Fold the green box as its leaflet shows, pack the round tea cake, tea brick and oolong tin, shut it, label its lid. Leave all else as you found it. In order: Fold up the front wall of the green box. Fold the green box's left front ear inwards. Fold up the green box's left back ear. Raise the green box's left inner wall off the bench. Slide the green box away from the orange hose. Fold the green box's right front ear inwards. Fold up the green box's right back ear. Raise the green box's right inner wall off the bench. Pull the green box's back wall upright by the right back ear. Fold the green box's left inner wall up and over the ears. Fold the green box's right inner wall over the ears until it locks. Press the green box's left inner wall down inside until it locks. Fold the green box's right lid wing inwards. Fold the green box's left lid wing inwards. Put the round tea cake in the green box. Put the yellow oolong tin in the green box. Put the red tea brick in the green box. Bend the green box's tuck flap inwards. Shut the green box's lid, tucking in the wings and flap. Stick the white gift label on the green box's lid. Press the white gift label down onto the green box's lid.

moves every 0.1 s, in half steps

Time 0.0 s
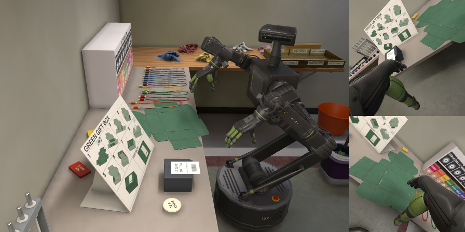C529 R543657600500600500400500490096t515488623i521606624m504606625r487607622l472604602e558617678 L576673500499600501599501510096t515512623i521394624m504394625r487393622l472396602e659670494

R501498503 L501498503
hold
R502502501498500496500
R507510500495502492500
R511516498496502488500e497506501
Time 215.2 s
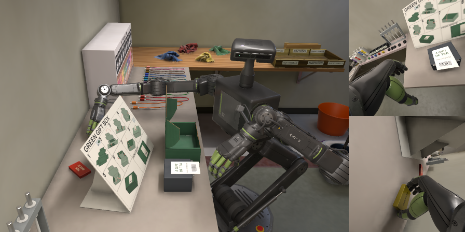C529 R402699555451585480538500407065t515505625i521585625m504586625r488580622l472590609e482660612 L547659441494600507591503541083t515503625i521404626m504404625r487404622l473406608e636648429

R508430510500508500500
R522428521502518501500
R538444534502528501500
R546456539500534500500e531484598
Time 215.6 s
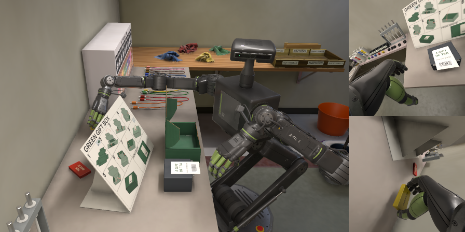C529 R406686560449585487525501403065t515505625i521585625m504586625r488580622l472590609e485656626 L547659441494600507591503541083t515503625i521404626m504404625r487404622l473406608e637648429

R546460539498536499500
R547462537498536499500
R549464536499534502500
R533476523500522500500
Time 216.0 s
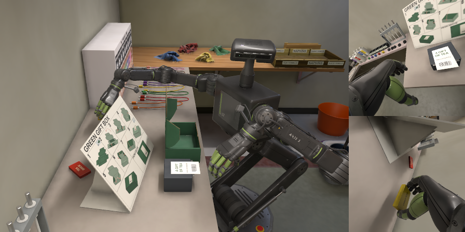C529 R417678569446584501499500400065t515505625i521585625m504586625r488580622l472590609e492652643 L547659441494600507591503541083t515503625i521404626m504404625r487404622l473406608e636648429

R514488509
R502498501498502499500
hold
hold
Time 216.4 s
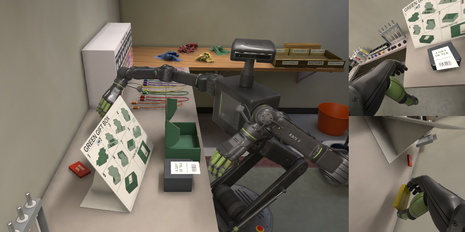C529 R418677570447585503494499400065t515505625i521585625m504586625r488580622l472590609e493652644 L547659441494600507591503541083t515503625i521404626m504404625r487404622l473406608e636648429

hold
B494502498
B483506494
B469512489
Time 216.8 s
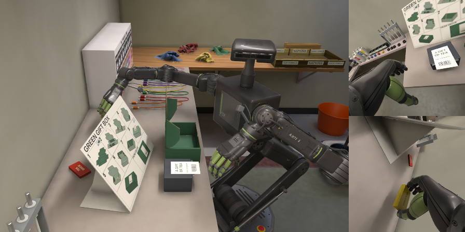C529 R420678571448585503494500400065t515505625i521585625m504586625r488580622l472590609e497652646 L548659441495600507592502540083t515503625i521404626m504404625r487404622l473406608e639648429

B458516484
B450519481
B446521480
B447521481
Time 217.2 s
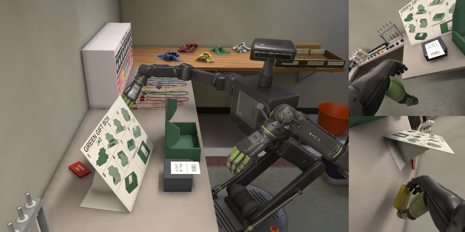C529 R446677582447585506488499401065t515505625i521585625m504586625r488580622l472590609e525652652 L566659445494600507594503535083t515503625i521404626m504404625r487404622l473406608e654649427

B451519482
B459515485
B471511489
B484506494
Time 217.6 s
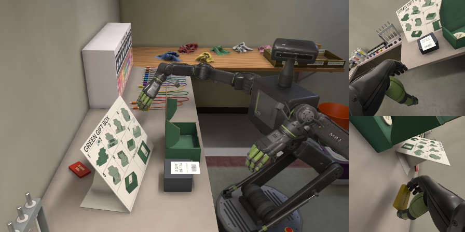C529 R468676590447584508484499401065t515505625i521585625m504586625r488580622l472590609e549652656 L582659448494600507595503531083t515503625i521404626m504404625r487404622l473406608e668648426

R490506501501500498500
R493504500
hold
hold
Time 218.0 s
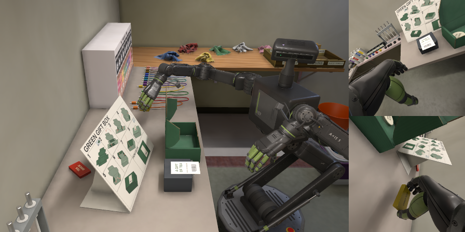C529 R467678590448585509484500401065t515505625i521585625m504586625r488580622l472590609e550652656 L581659448495600507595502530083t515503625i521404626m504404625r487404622l473406608e668648426

hold
hold
Rt502516499i499486499
hold
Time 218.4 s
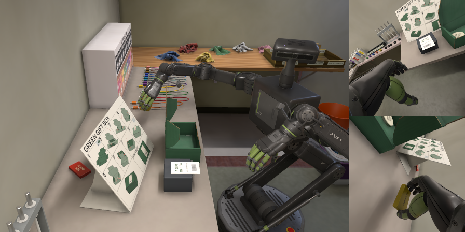C529 R468677590448585509484500401065t515505625i521585625m504586625r488580622l472590609e550652656 L581659448495600507595503530083t515503625i521404626m504404625r487404622l473406608e669648426

hold
hold
R542494498500516500500
R584492494500532500500
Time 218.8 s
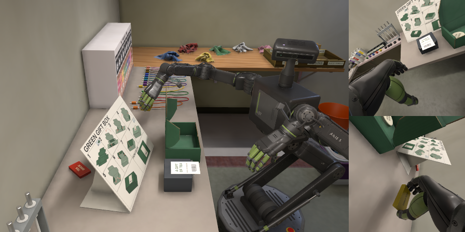C529 R471677590448585511479500402065t515505624i521585625m504586625r488580622l472590609e552652658 L581659448495600507595503530083t515503625i521404626m504404625r487404622l473406608e669648426

R600490495500538500500
R596492494500538500500
R595492492500538500500
R595492492500538500500
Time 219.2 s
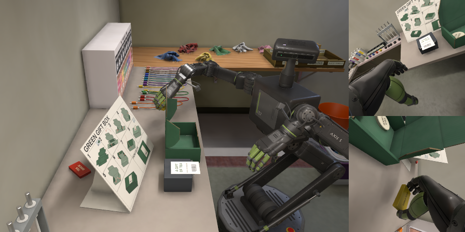C529 R493675589453585525452500412065t516505624i521585625m504586625r488580622l472590609e558650664 L582659448495600507595503530083t515503625i521404626m504404625r487404622l473406608e669648426

R594492493500538500500
R597494493498538499500
R593494488499538497500e472482473
R587494479499538497500
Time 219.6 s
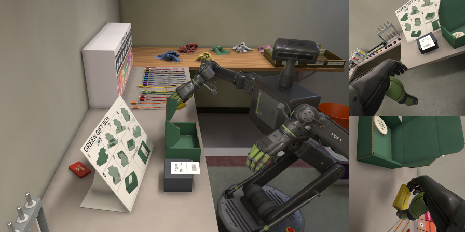C529 R514674588462585537429499429065t516505624i521585625m504586625r488580622l472590609e556648662 L582659448495600507595503530083t515503625i521404626m504404625r487404622l473406608e668649426

R572494465501538498500
R558496449502538497500e428454397
R541496429502538497500e431434373
R523494411501538498500e445420359
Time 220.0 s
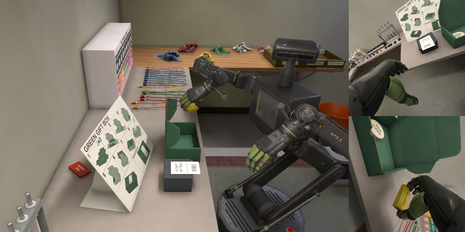C529 R528673578474585546412499452065t516505624i521585625m504586625r488580622l472590609e542639641 L581659448495600507595503530083t515503625i521404626m504404625r487404622l473406608e668648426

R509496399500536500500e466418353
R498498395500534500500t500517499m501497500e485426356
R490500392500532500500e502436359
R482500394500532500500e518442367
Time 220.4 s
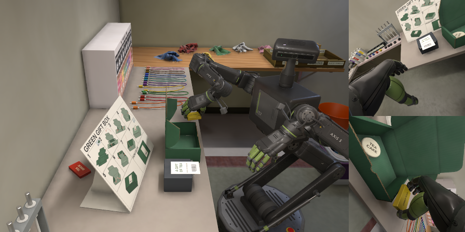C529 R528673555488585552403500477065t515505624i521585625m504586625r488580622l472590609e538622609 L581659447495600507595503530083t515503625i521404626m504404625r487404622l473406608e669648426

R466500405497526501500e528450385
R446506416497522501500e530464401
R443524438497516501500e516498423
R451548457497508501500e500530443
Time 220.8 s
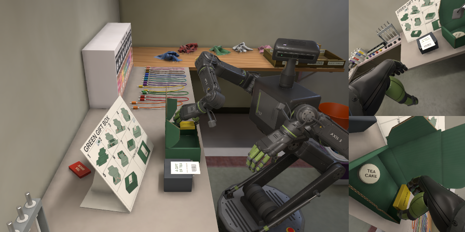C529 R519676536498585553400500496065t515505624i521585625m505586625r488580622l472590609e543616587 L581659447495600507595503530083t515503625i521404626m504404625r487404622l473406608e668648426

R472566480
R489576495
R497576501
R499570497500500500500
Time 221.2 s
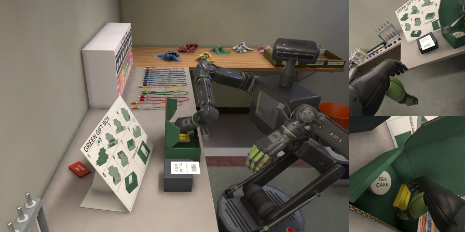C529 R515692533498585553400500496065t515505624i521585625m505586625r488580622l472590609e541625582 L581659448495600507595503530083t515503625i521404626m504404625r487404622l473406608e668648426

R500544488
R502518482t501512500i499490500m500498500
R503504488t500504500i500497500m500499500
R501498498t500499500i500501500m500501500r500501500l500501500
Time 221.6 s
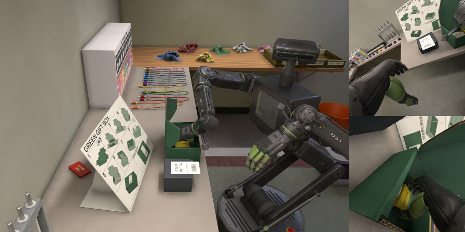C529 R515698530499585553400500497066t515505624i521585625m505586626r488580622l472590609e541630578 L581659447495600507595503530083t515503625i521404626m504404625r487404622l473406608e668648426

Rt500497500i500503500m500503500r500504500l500503499
Rt500495500i500505500m500505500r500506500l500505498
Rt500491500i500511500m500510500r500516500l500507497
Rt500494500i500509500m500508500
